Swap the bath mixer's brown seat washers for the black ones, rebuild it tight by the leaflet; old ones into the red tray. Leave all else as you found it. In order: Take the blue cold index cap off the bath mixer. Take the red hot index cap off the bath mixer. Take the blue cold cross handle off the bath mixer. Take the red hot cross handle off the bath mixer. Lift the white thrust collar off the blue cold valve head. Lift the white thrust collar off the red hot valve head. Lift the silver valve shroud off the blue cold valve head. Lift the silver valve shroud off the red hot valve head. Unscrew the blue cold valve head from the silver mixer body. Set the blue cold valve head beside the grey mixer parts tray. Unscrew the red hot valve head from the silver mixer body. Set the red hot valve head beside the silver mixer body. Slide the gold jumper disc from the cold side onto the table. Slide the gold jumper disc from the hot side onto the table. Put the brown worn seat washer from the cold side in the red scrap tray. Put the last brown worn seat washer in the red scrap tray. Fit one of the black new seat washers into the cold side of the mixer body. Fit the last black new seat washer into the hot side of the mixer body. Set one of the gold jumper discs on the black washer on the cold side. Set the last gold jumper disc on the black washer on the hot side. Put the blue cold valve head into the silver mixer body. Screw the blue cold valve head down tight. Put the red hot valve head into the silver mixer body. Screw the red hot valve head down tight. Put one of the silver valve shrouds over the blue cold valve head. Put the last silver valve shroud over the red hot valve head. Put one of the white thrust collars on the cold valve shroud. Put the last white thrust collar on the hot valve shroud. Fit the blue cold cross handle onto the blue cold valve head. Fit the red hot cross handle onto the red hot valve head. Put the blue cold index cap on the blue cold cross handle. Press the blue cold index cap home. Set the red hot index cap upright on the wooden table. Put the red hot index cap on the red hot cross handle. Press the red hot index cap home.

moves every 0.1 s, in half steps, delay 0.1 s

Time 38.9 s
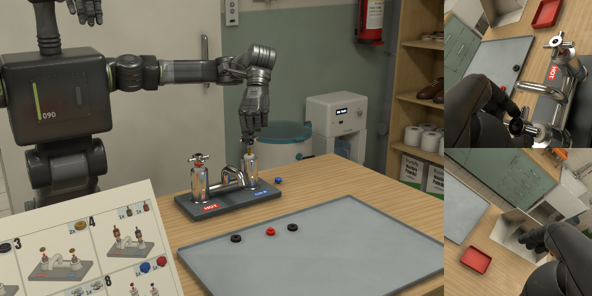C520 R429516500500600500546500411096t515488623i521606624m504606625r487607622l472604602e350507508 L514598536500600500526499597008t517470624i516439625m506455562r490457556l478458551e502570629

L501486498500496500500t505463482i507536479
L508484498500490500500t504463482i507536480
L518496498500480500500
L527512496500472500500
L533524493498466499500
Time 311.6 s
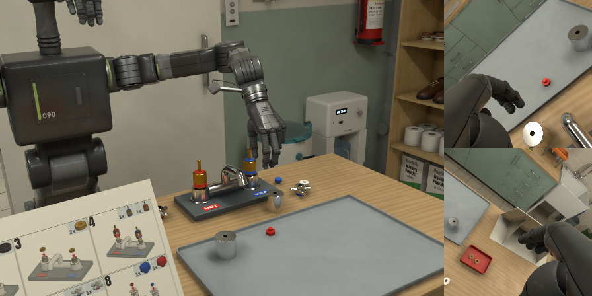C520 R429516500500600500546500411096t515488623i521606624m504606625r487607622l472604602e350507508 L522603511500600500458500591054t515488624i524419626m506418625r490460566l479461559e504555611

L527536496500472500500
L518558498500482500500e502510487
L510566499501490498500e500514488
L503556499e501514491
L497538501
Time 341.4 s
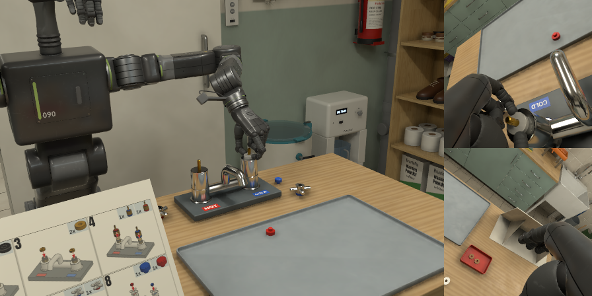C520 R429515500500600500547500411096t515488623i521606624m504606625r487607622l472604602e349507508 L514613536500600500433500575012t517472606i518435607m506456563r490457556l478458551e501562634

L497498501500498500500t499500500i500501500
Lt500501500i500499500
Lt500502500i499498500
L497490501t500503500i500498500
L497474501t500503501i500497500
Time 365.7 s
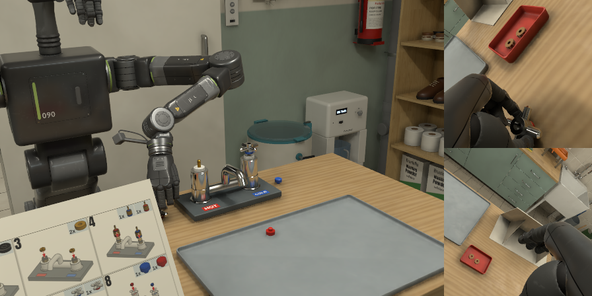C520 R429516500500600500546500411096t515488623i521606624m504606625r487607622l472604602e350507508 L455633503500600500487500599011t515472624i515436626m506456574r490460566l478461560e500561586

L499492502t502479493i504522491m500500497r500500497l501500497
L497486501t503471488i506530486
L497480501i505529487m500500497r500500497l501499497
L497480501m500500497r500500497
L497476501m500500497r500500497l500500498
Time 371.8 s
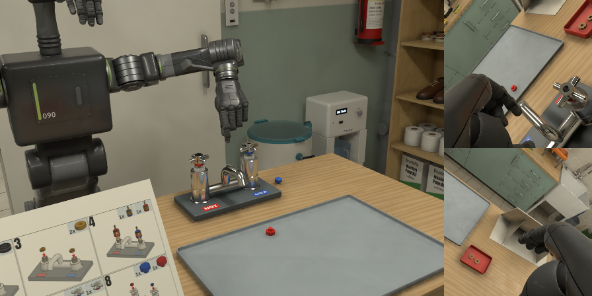C520 R429515500500600500546500411096t515488623i521606624m504606625r487607622l472604602e350507508 L500593529499600499482500598022t515479624i515428625m507457574r490459565l478460558e502557629

L561516535501462498500
L561516535500462500500l500501501
L561516535500462500500
L560516537501462498500
L560516537501462498500
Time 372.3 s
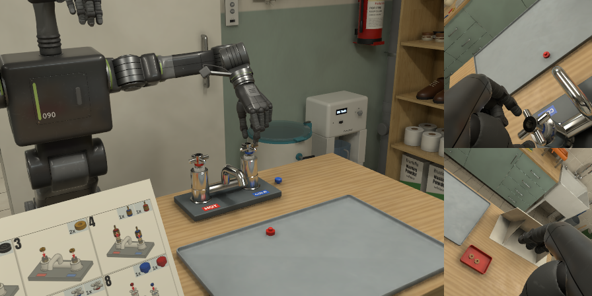C520 R429515500500600500546500411096t515488623i521606624m504606625r487607622l472604602e350507508 L517598539499600500450500586022t515479624i515428625m507457574r490460566l479461560e500561637

L559518534501464498500
L559524534500464500500
L556530532500466500500
L545552527501472498500
L530572517501480498500
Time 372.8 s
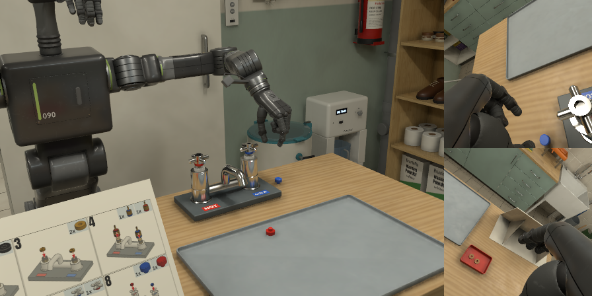C520 R429515500500600500546500411096t515488623i521606624m504606625r487607622l472604602e350507508 L532605547499600500425500566022t515479624i515428625m507457574r490460566l479461560e499564641

L515588510
L504588505500496500500
L499570502
L496546499
L496520499
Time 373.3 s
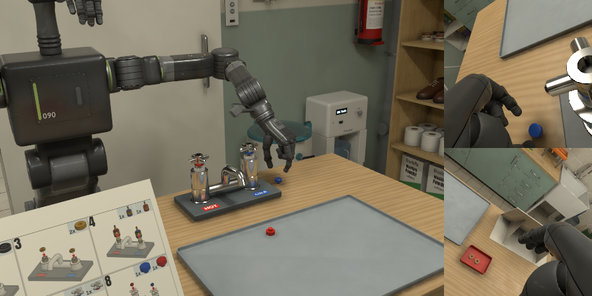C520 R429515500500600500546500411096t515488623i521606624m504606625r487607622l472604602e350507508 L535626549499600500421499561022t515479624i515428625m507457574r490460566l479461560e499566641

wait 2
L497498501i500499500
Lt500503501i500495501m499500504
Lt500513502i501484502m499496521
Lt500524501i504478501m498475542
Lt500527498i507477499m499452544
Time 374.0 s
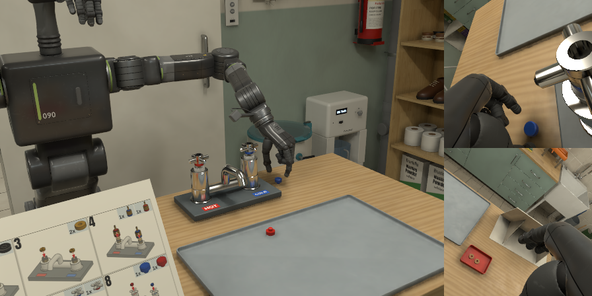C520 R429515500500600500546500411096t515488623i521606624m504606625r487607622l472604602e350507508 L535628549499600500421499561030t515484625i515421627m506457582r490460566l479461560e499566641

Lt500519497i506483498m501444526
Li505490497m502465506
Lt500504499i502496499m501482499
hold
hold
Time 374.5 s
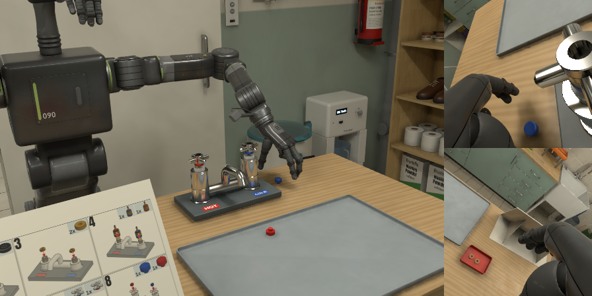C520 R429515500500600500546500411096t515488623i521606624m504606625r487607622l472604602e350507508 L535628549499600500421499561096t515512623i524394624m506397625r490460566l479461560e499566641

L498498499t500496501i500509501m500508500
L500500500t500490501i500512501m500513500
L500504500t500487501i500512500m500512500
L498506499t500487500i500511500m500512500
L498510499499500497500t500488500i500512500m501512500
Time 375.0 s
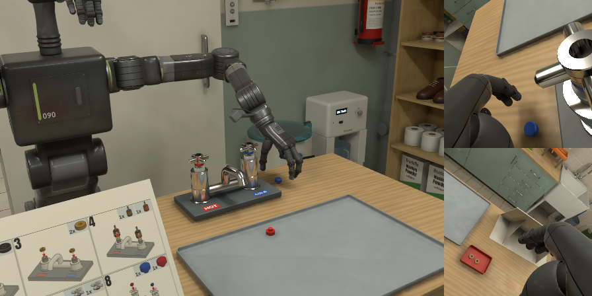C520 R429515500500600500546500411096t515488623i521606624m504606625r487607622l472604602e350507508 L535628549499600500421499561081t515502624i523407625m506406625r490460566l479461560e499566641

L498512499t500488500i500512500m501512500
L498512499t500488500i500512500m500512500
L498510499t500489500i500512500m500512500
L497510501t500490500i500505500m500507500
L497508501t500492500i500505500m500505500
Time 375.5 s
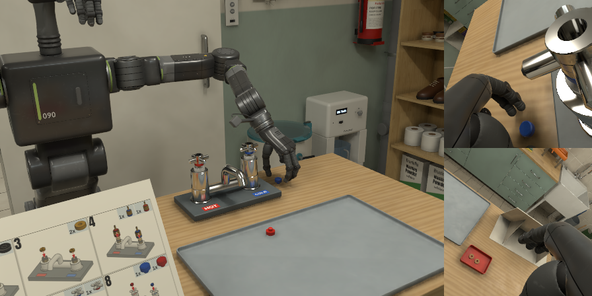C520 R429515500500600500546500411096t515488623i521606624m504606625r487607622l472604602e350507508 L535632549501600500421500561043t515484624i523426626m506425625r490460566l479461560e499566640

L498506499t500497500m500503500
Lt500497500i500505500m500505500
L499500502500498500500t500496500i500506500m500505500
L499498502t500495500i500506500m500505500
Lt500495500i500506500m500505500
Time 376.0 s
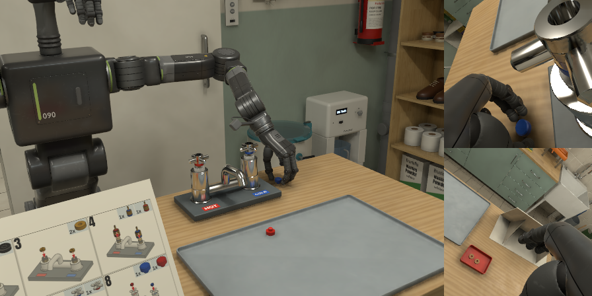C520 R429515500500600500546500411096t515488623i521606624m504606625r487607622l472604602e350507508 L535634549500600500421500561027t515475625i523434626m506433625r490460566l479461560e500566639

Lt500495500i500506500m500505500
Lt500495500i500506500m500505500
Lt500500499i500501500m500505500
Lt500498499i500503499m500501500
L497496501t501490498i499506498m500502499r500500499l500500499
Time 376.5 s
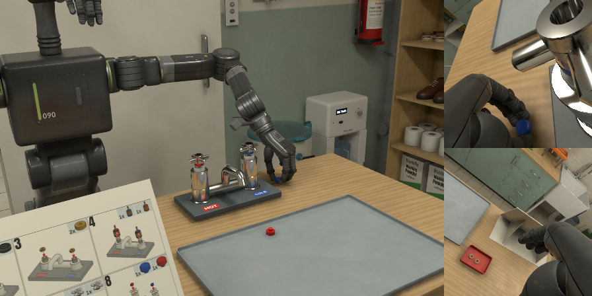C520 R429515500500600500546500411096t515488623i521606624m504606625r487607622l472604602e350507508 L536634549500600500420500560016t515471625i524440626m506440626r490460566l479461560e500566639

L497492501t502482495i499509497m499505497r500500497l501500497
L498486499t502484495
L498482499t502485496i498509497m500506497r500500497l501499497
L497480501i498510497r500500497l501500497
L497478501r500500497l500500498
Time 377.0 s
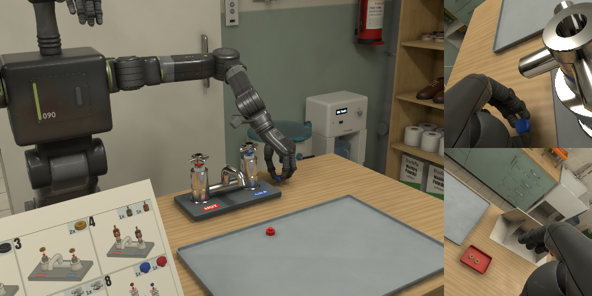C520 R429515500500600500546500411096t515488623i521606624m504606625r487607622l472604602e350507508 L536632549500600500420500560012t514468624i525440626m506442624r490460563l479461556e499566640

L497478501i497511496m500503499r500500497l500500498
L497484501
Lt504486496i497512496r500499497l500499498
hold
hold
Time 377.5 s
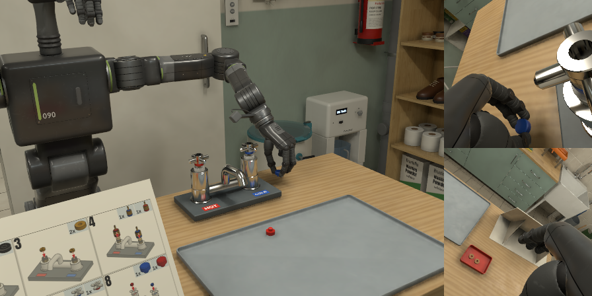C520 R429515500500600500546500411096t515488623i521606624m504606625r487607622l472604602e350507508 L535628549500600500420500560011t514468624i524440626m507443624r491460559l479460553e499566640

L498484499t503487496i498510496r499499499l500499499
L498466499t502489497i498509497m500501500
L498440499t502490497r499499499l500499499
L496418499t502491497r500499499
L484404492500504500500t502491498r500498499
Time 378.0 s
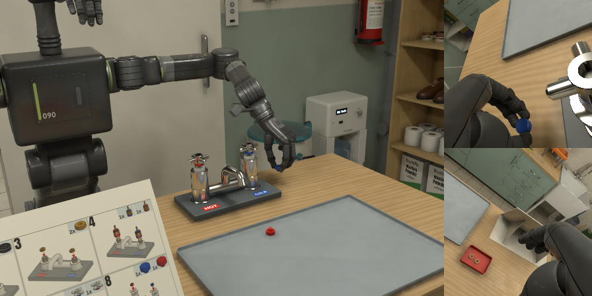C520 R429515500500600500546500411096t515488623i521606624m504606625r487607622l472604602e350507508 L536622549500600500420500560012t515468624i525440626m507442625r490459557l478459551e499566641

L468402484500508500500t502491498
L448416470500512500500
L431430459502516501500t502489497
L423448454502520501500t502488497i498510497m500503499
L428460457500518500500t502491497i498508497m500501499
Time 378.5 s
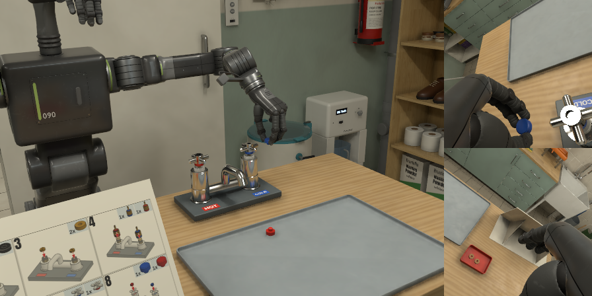C520 R429515500500600500546500411096t515488623i521606624m504606625r487607622l472604602e350507508 L526600543500600500425500567013t515469625i525440626m506442625r490457556l478458551e500563638

Re503500502 L442472469500514500500e506482476
L463480480500510500500
L481488490t501491498m500501500
hold
hold
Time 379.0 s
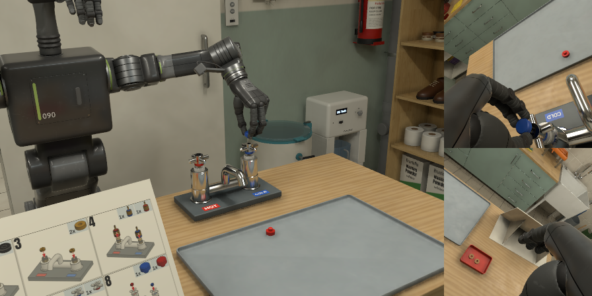C520 R429515500500600500546500411096t515488623i521606624m504606625r487607622l472604602e350507508 L514594536500600500433500575013t515469624i524440626m506441625r490457556l478458551e502559632

hold
L499506502
L501514503
L499518504
L501516503
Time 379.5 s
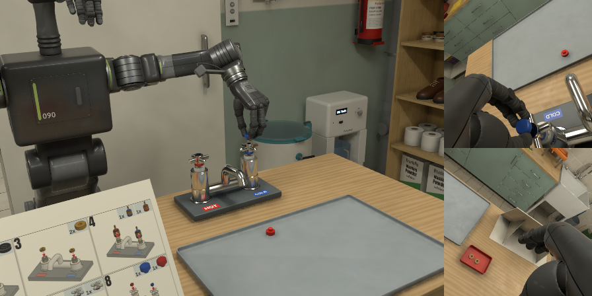C520 R429515500500600500546500411096t515488623i521606624m504606625r487607622l472604602e350507508 L514595536500600500433500575013t515469624i524440626m506441625r490457556l478458551e502560632

L499514502
L497510501
hold
L497502501
Lt502490498i498509498
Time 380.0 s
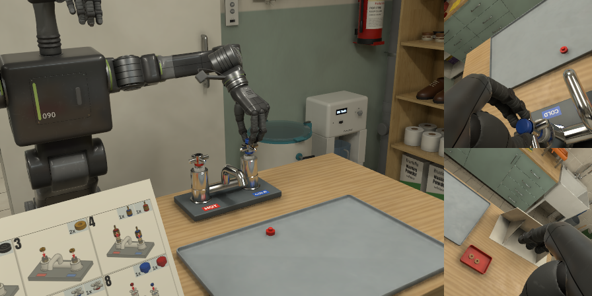C520 R429515500500600500546500411096t515488623i521606624m504606625r487607622l472604602e350507508 L514599536500600500433501575013t515469624i524440626m506442625r490457556l478458551e501561633

Lt503489497i498510497m500502500
Lt502488497
Lt501494498i499505498m500501499
Lt499500500i499500500m500499500
L497496501t500501500i500499500
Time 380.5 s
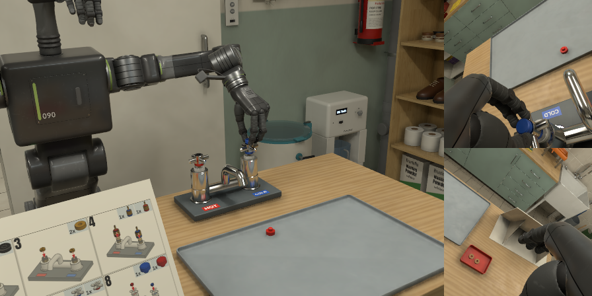C520 R429515500500600500546500411096t515488623i521606624m504606625r487607622l472604602e350507508 L514599536501600500433501575013t515469625i525440626m506442624r490457556l478458551e501561633

L496488499t500502500i500498500m500498501
L496480499t500502500i500498500m500497501
L496474499t500503500i500497500m500497500
L496478499t500503500i499495499m500495500r500502503l500500502
Lt500501500r500503504l500501503
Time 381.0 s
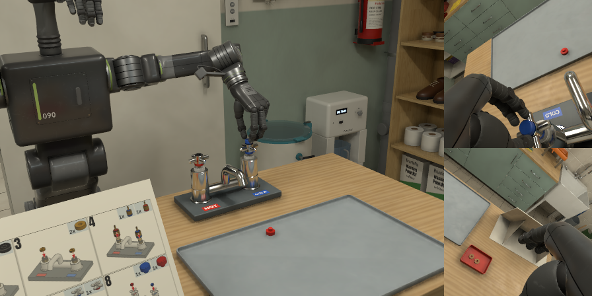C520 R429515500500600500546500411096t515488623i521606624m504606625r487607622l472604602e350507508 L514596536500600500433500575020t515472625i525437626m506439625r490457556l478458551e501560633

Lm500497501r500502506l501503504
Lt500499500i500499500l501502505
Lt500493500i500505500m500505500r500500506l501501505
Li500505500l500500504
Lt500494500i500505500m500506500
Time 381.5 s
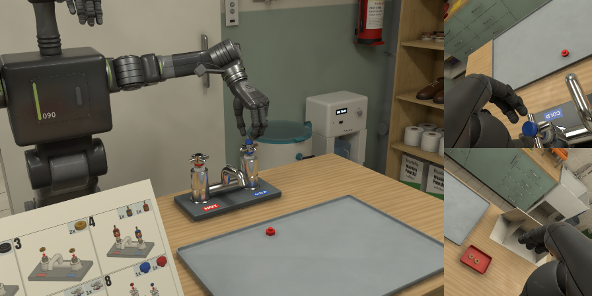C520 R429515500500600500546500411096t515488623i521606624m504606625r487607622l472604602e350507508 L514595536500600500433500575022t515472625i524434625m506436626r490460564l479461558e502560632

Lt500495500i500505500m500505500
Lt500495500i500505500m500504500
Lt500498500m500501500
Lt500495498i499502499m500503499r500500499l500500499
Lt500499500i500502500m500501500r500501500l501500500
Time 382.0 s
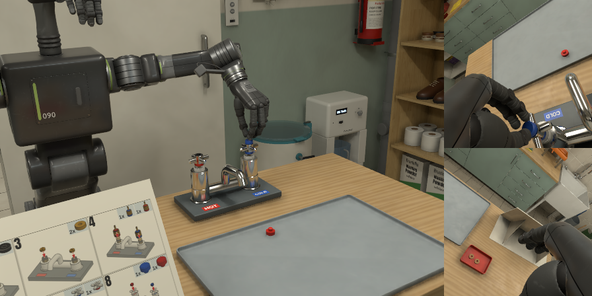C520 R429515500500600500546500411096t515488623i521606624m504606625r487607622l472604602e350507508 L514595536500600500433500575005t515463625i524442625m506443625r490460566l478461560e502560632

L497500501r500500501
L497506501r500500501
L497512501
L497512501
L497512501
L497516501m500499501
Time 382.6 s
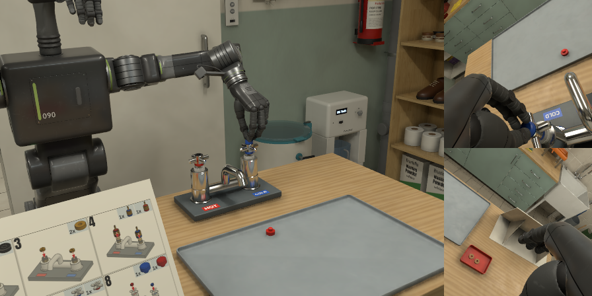C520 R429515500500600500546500411096t515488623i521606624m504606625r487607622l472604602e350507508 L514596536501600499433501575003t515462625i524444625m506445625r490460567l479461560e501560633

L497516501
Lm500498502
Lt500499499
Lm501497502
hold
L496512502t500501500i500498500m501494503
L496504502
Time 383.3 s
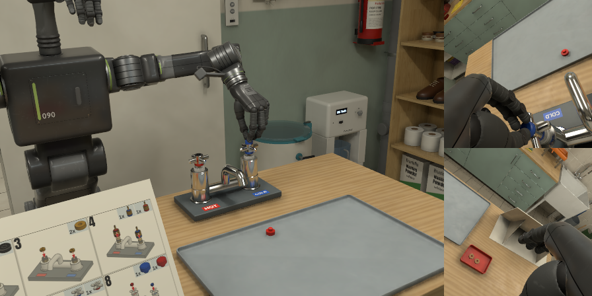C520 R428515500500600500546500411096t515488623i521606624m504606625r487607622l472604602e350507508 L514597536501600499433501575003t515463624i524444625m506446624r490460567l479461560e501561633

L497496501t500504500i500496500m500491503
L498484499t500511500i500491500m500485503
L498472499t500512500i500489500m500479502
L497470493500502500500m500490499
L498478482500506500500t500501500i500499500m500503499
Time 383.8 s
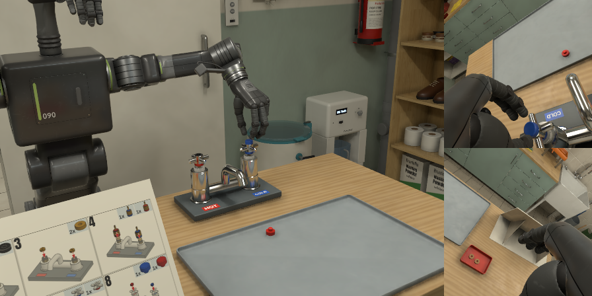C520 R429515500500600500546500411096t515488623i521606624m504606625r487607622l472604602e350507508 L514593536500600500434500575028t515474624i524433625m507427627r490460567l479461560e502560632

L502498461500514500500t500504500i500496500m500502499
L503518440500520500500t500506500i500494500m500498499
L508536422500526500500e506488444
L509546410500528500500m500497500
L510548404500530500500
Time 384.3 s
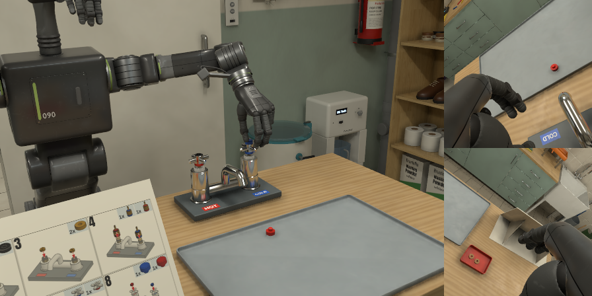C520 R429515500500600500546500411096t515488623i521606624m504606625r487607622l472604602e350507508 L516597522500600500446499584039t515480624i524426625m507426625r490460567l479461560e503558623

L509550406498532499500
L509550406498532499500
L508550407498530499500
L509548406497530501500e486516405
L509548406496532499500
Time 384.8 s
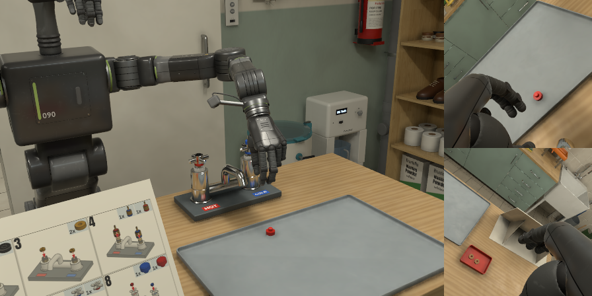C520 R429516500500600500546500411096t515488623i521606624m504606625r487607622l472604602e350507508 L519611498499600501472499596040t515481624i524426625m507425625r490460567l479461560e504560600

L509548413497528498500
L507548428498524499500
L503542452498516499500
L501532477498508499500
L500514493498504499500
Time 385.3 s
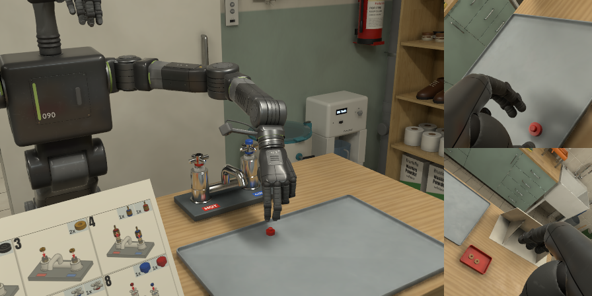C520 R429516499500600500546500411096t515488623i521606624m504606625r487607622l472604602e350507508 L522623479499600500492500600040t515481624i524426625m507425625r490460567l479461560e497567577

hold
hold
L497498501
L497498501
Lt500501500i499498500m500501500
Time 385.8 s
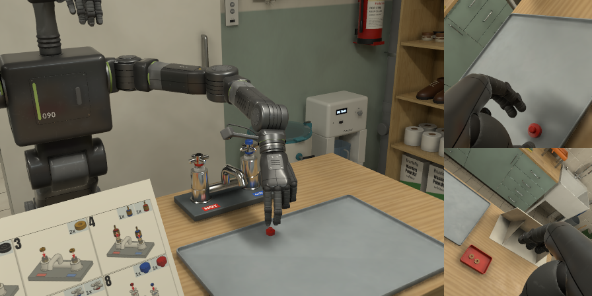C520 R429515500500600500547500411096t515488623i521606624m504606625r487607622l472604602e350507508 L522624479499600500493500600040t515481624i524426625m507425625r490460567l479461560e497569576

Lt500508502i498490502m499509497
Lt500519501i495479501m498522480
Lt501526499i495475498m499528461
Lt501523497i494480496m501519457
Lm501506474
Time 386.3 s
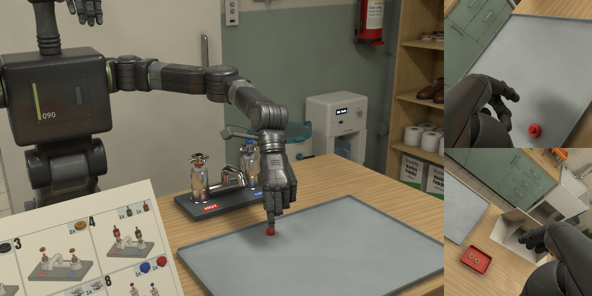C520 R429515500500600500546500411096t515488623i521606624m504606625r487607622l472604602e350507508 L522624479499600500493500600061t515503625i519401625m505454594r490460567l479461560e497569576

Lm501501490
Li499499500m500500496
hold
Lt500491502i500511502
Lt500485502i500512502
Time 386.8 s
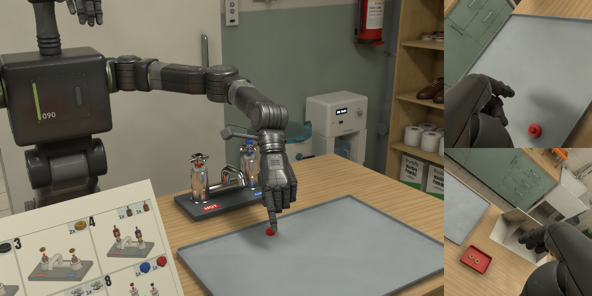C520 R429515500500600500546500411096t515488623i521606624m504606625r487607622l472604602e350507508 L522624479499600500493500600072t516512623i515394624m506456574r490460567l479461560e497569576

Lt500484501i500511501
Lt500489500i500510500
Lt500490500i500512500
Lt499488500i499511500
Lt499488500i499511500
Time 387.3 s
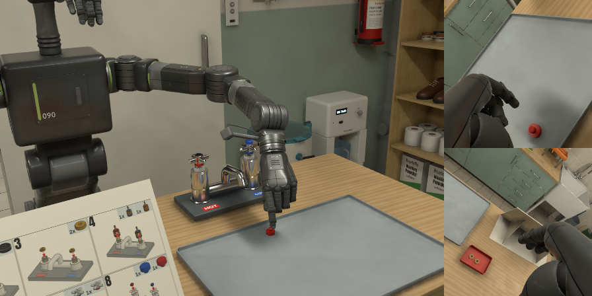C520 R429515500500600500546500411096t515488623i521606624m504606625r487607622l472604602e350507508 L522624479499600500493500600040t516491625i515416626m506456574r490460567l479461560e497569576

Lt500490500i500512500
Lt500491500i500512500
Lt500493500i500506500
Lt500497500i500504500
Lt500498499i500505499r500500499
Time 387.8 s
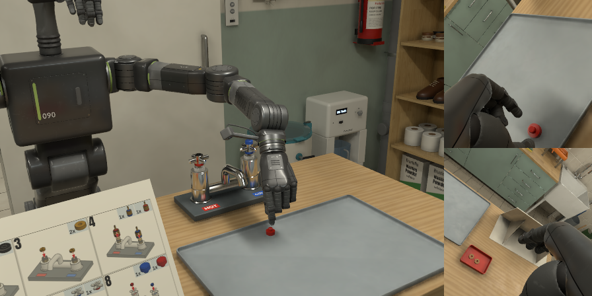C520 R429515500500600500546500411096t515488623i521606624m504606625r487607622l472604602e350507508 L522624479499600500493500600018t515476625i515430626m506456574r490460567l479461560e497569576

Lt501492498i502511498m500500498r500500498l500500498
Lt500499500i500501500m500500501r500500499l499500500
Lm500500501
Li499495501r500500501l500500501
hold
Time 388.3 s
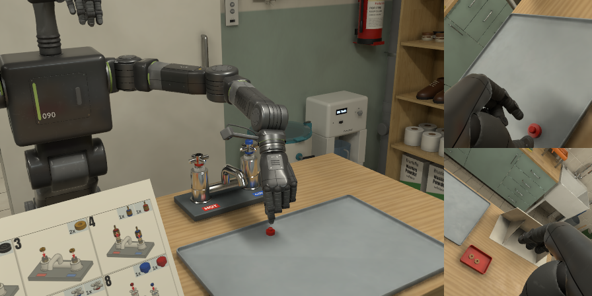C520 R429516500500600500546500411096t515488623i521606624m504606625r487607622l472604602e350507508 L522624479499600500493500600014t515474624i515434625m506456574r490460565l478461560e497569576

hold
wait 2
L494498501502500487500
L493500500500500474500
L491500499501500469500
L493502500501500469500
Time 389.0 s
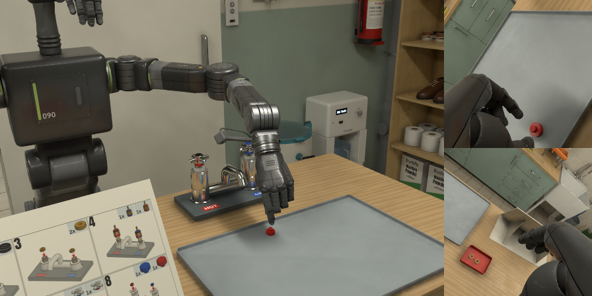C520 R429516500500600500546500411096t515488623i521606624m504606625r487607622l472604602e350507508 L522625479511599501493500600015t515474624i515433626m506456574r490460566l479461560e497568577

L491504499502500468500
L493508500502498468500e498480496
L492508497502500468500
L492508497501500469500
L491506499502500475500
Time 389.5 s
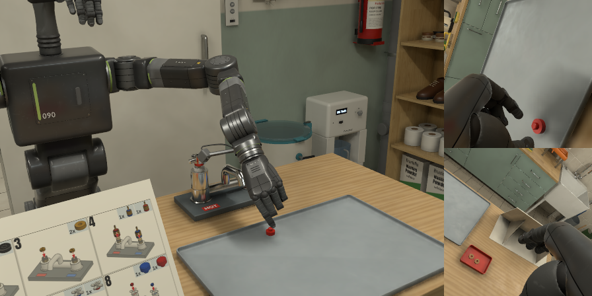C520 R429515500500600500546500411096t515488623i521606624m504606625r487607622l472604602e350507508 L522627478538593503493500600015t515474624i515433626m506456574r490460566l479461560e497563577

L494506501500500481500
L497502501
L497504501501500496500
L497510501
L497520501
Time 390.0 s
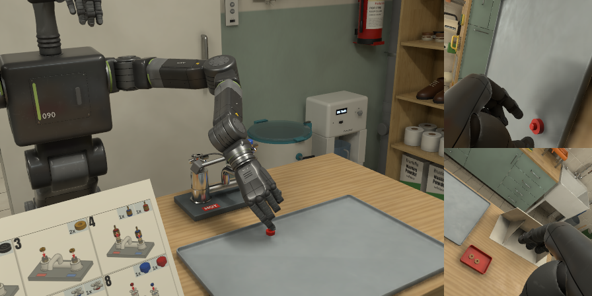C520 R429515500500600500546500411096t515488623i521606624m504606625r487607622l472604602e350507508 L522628478548588503493500600015t515474624i515433626m506456574r490460566l479461560e497563576

L497522501
L497520501t500496500i500503500
L497514501t500494500i500506500
L497504501500498500500i500506500
Lt500495500i500507500
